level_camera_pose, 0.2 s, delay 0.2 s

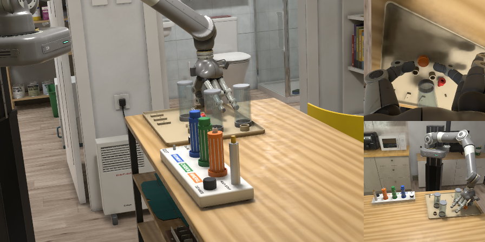R 61 503 2139, 1 100 -2, 54 -2 -84, 41, tips 0 -33 157, 30 122 159, 0 31 160, -30 124 157. Base. Camera 534, -2 25 97, 100 7 0
R515626785501600498554498416041t500500500i500500500m500500500r500500500 B500500500

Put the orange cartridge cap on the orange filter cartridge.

R515629785501600499554498416041i500502498r500500501
